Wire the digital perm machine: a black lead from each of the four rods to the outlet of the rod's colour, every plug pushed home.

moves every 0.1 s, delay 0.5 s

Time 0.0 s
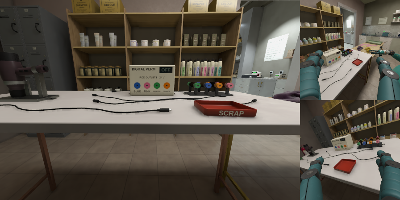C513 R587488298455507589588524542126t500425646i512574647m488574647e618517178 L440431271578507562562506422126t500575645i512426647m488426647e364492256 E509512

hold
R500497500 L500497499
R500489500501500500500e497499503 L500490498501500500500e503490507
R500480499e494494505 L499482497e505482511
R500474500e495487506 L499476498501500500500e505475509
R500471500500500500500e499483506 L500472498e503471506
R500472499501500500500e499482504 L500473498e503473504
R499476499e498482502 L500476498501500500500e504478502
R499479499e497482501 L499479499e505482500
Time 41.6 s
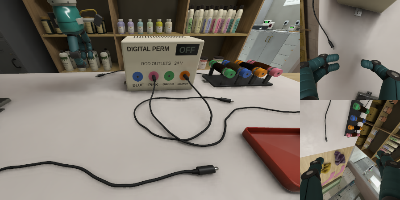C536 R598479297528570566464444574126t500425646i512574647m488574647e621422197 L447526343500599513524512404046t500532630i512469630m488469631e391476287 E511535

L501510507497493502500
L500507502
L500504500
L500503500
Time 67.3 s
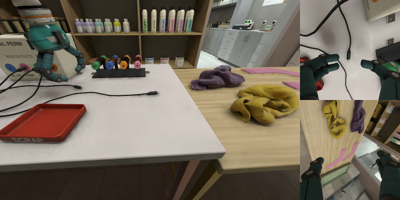C536 R598479297528570566464444574126t500425646i512574647m488574647e621422197 L435537338506600507533492594046t500532629i512469630m488469631e383455281 E511535

hold
L500506500t500493500i500505500m500505500e503499502
L501512501500501500500
L502514502i500505500m500505500
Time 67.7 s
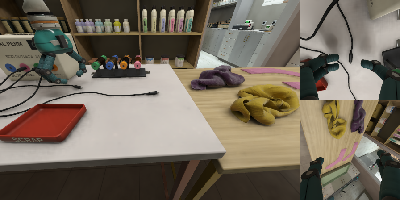C536 R598479297528570566464444574126t500425646i512574647m488574647e621422197 L434539338507600498536500593046t500532629i512469630m488469631e386457283 E511535

L501516501t500497500i500505500m500505500
L501513501i500505500m500505500
L500509500t500498500i500505500m500505500
L499505500t500498500i500505500m500505500
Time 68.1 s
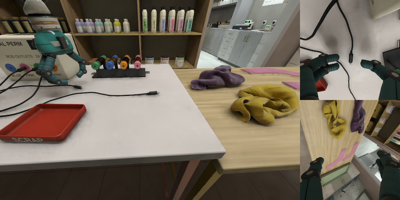C536 R598479297528570566464444574126t500425646i512574647m488574647e621422197 L434541337506600497536500593044t500531629i512470630m488470631e386457283 E511535

Lt500497500i500505500m500505500
L500501500t500497500i500504500m500505500
Lt500497500i500504500m500505500
Lt500497500i500504500m500505500
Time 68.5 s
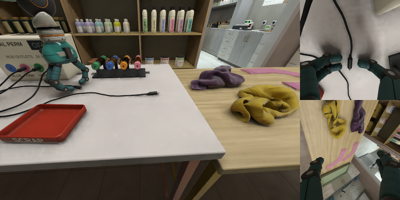C536 R598479297528570566464444574126t500425646i512574647m488574647e621422197 L435547338507600497537500593032t500525629i512476630m488475631e388460285 E511535

Lt500496500i500504501m500505500
L500501500i500504501m500505500
Lt500496501i500504501m500505500
Lt500496501i500504501m500505500
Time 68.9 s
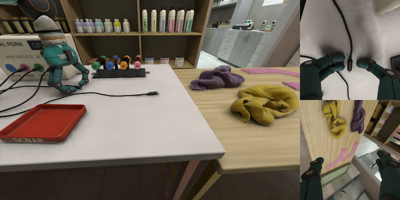C536 R598479297528570566464444574126t500425646i512574647m488574647e621422197 L435548338507600498537500593024t500522629i512482630m488481631e388461285 E511535

Lt500496500i500505500m500505500
Lt500501500i500505500m500500499
Li500502500m500500499
L500501500t500494497i500504498m500506497
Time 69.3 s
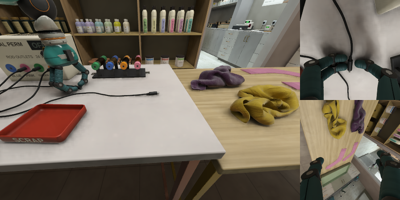C536 R598479297528570566464444574126t500425646i512574647m488574647e621422197 L435548338507600498537500593013t500518629i512487630m488488631e388461285 E511535

L500498500t500488494i500507496m500511495
L500495500t500484490i500511493m500513492
L501488501501499500500t500485490m500513492
L502483500502498501500t500485491i500511493
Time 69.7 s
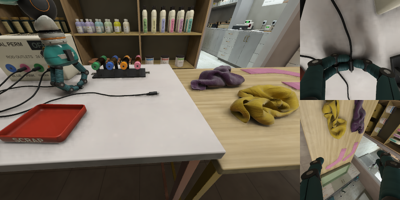C536 R598479297528570566464444574126t500425646i512574647m488574647e621422197 L435548338507600498537500593007t500515630i512491630m488491631e388461285 E511535

L504482500504495501500
L508484500506490501500
L513488499508484502500i500512494m500514493
L517492499508478501500e503491502
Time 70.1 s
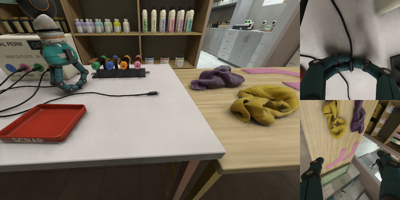C536 R598479297528570566464444574126t500425646i512574647m488574647e621422197 L435547338507600497537500593003t500513628i512493630m488492630e388460285 E511535

L520495499508475499500e505493504
L523496500508472497500e507496505
L523495500506471495500t500484490i500512492m500515491
L522496499504471494500
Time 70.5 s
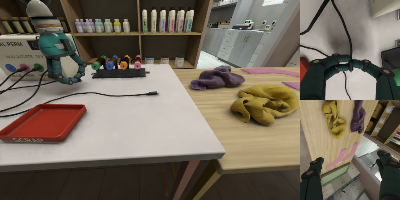C536 R598479297528570566464444574126t500425646i512574647m488574647e621422197 L437540338505600504529495596003t500513629i512493630m488492630e386457283 E511535

L522497499502471494500
L522496500501471494500
L522496500500471493500
L522496500499471493500
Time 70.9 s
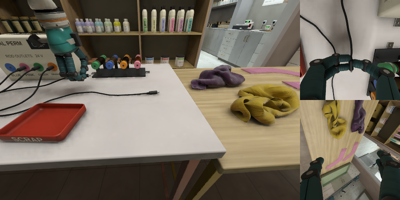C536 R598479297528570566464444574126t500425646i512574647m488574647e621422197 L445537338502599516493484598003t500513629i512493630m488493631e388453285 E511535

L522497500498472493500e515500510
L523497500497472494500e517499510
L523498500496471495500e518501510
L522497501496471495500
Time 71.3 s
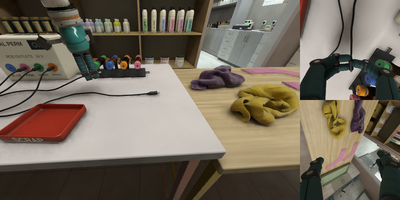C536 R598479297528570566464444574126t500425646i512574647m488574647e621422197 L454535337503598520451484586002t500513629i512493630m488493631e392454288 E511535

L519499501496472497500
L516500503496474498500
L512502506496479499500
L507504507497484500500
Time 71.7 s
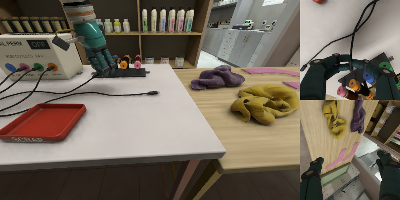C536 R598479297528570566464444574126t500425646i512574647m488574647e621422197 L464534337504598518419493558002t500513629i512493630m488493631e398455292 E511535

L503505508498489501500
L501505508499495501500
L500504506
L499502504500499500500
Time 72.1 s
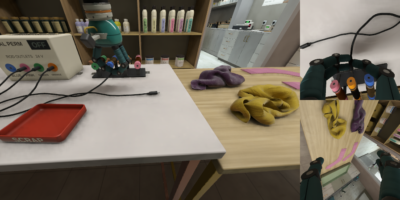C536 R598479297528570566464444574126t500425646i512574647m488574647e621422197 L472533338503599513402500520002t500513629i512493630m488493631e407456296 E511535

L499501502
hold
hold
L502500505
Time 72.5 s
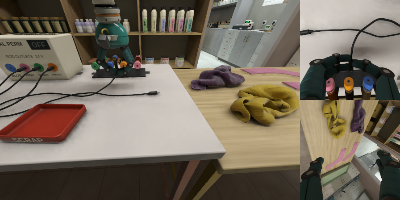C536 R598479297528570566464444574126t500425646i512574647m488574647e621422197 L475535341500600509400500503002t500513629i512493630m488493631e412458298 E511535

L503499509
L504498511
L504498511
L503498511499499500500
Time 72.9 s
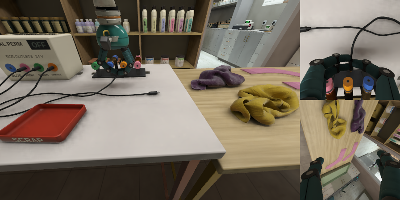C536 R598479297528570566464444574126t500425646i512574647m488574647e621422197 L474536342500600509400500502002t500513629i512493630m488493631e412459298 E511535

L502499511e510499503
L501500509
L500500507
L499500506
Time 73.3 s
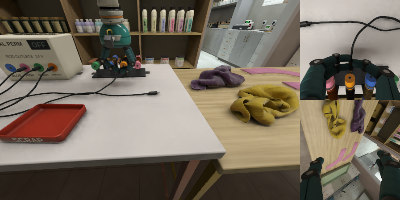C536 R598479297528570566464444574126t500425646i512574647m488574647e621422197 L476535346500600509400500502002t500513629i512493630m488493631e415460299 E511535

L499500506
L499500508
L499499511
L499499512
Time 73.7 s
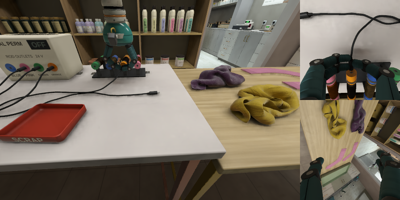C536 R598479297528570566464444574126t500425646i512574647m488574647e621422197 L476535350500600508400500501002t500513629i512493630m488493631e418459300 E511535

L499499511501500500500
hold
hold
hold
